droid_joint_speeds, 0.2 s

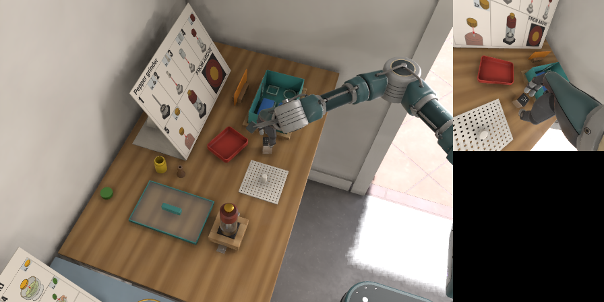R joints 87 49 -89 94 55 -93 97, 610 -268 100, -4 5 -100, 60 -80 -7, 39, tips 15 19 124, 24 73 126, 6 72 125, -10 40 66, -22 39 60. Torso joints 604. Base. Camera 465 539 1205, 18 -54 -82, -95 -32 0

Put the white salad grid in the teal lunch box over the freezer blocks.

[-0.12, -0.12, -0.03, 0.56, -0.29, 0.15, -0.10, 0.69, 0.000, 0.012, 0.000, 0.000, 0.000, 0.000, 0.000, -0.014, 0.000, 0.000, 0.000, 0.000, 0.000, 0.000, 0.000, 0.001, 0.000, 0.000, 0.00]
